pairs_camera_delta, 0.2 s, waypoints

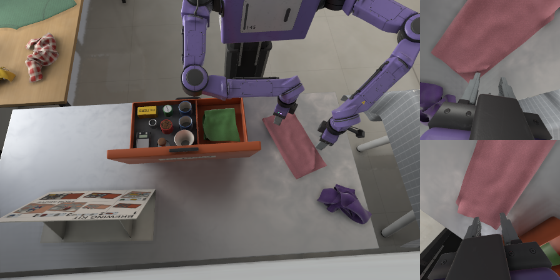R 292 -95 1176, 5 42 91, -48 81 -34, 44. L 447 6 1128, -2 41 91, 49 -79 37, 44. Base. Camera 1111, -1 -40 -92

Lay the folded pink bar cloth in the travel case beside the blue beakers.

R: position x=-9 y=+22 z=-7 rotation rx=-0.6 ry=-4.1 rz=-10.7 | L: position x=-6 y=-10 z=+6 rotation rx=+0.9 ry=-4.7 rz=-10.5 | base forward=+0 left=+0 turn_left=+0.0
